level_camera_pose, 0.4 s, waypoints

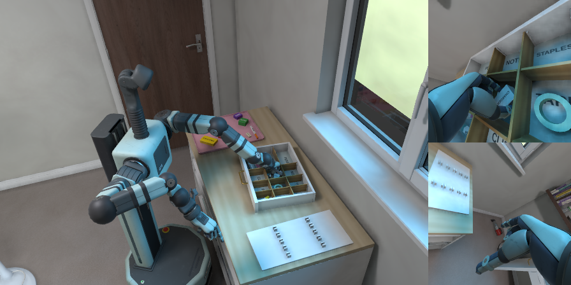R -105 1034 791, 1 100 0, 87 -1 -49, 61, tips 13 -11 103, 12 90 104, 5 37 62, -8 34 55. L 211 1251 1319, -1 100 -1, -55 -1 -83, 22, tips 13 -16 105, 13 -62 105, 6 -38 52, -8 -36 47. Base. Camera 2025, -5 60 79, 100 9 0
R474758448501600500587499451061t500500500i500500500m500500500r500500500 L553813580499600499445499417022t500500500i500500500m500500500r500500500 B500500500

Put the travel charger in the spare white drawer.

Rr500501500 L553813580499600499445498417028t500504500i500496500m500500501r500500501
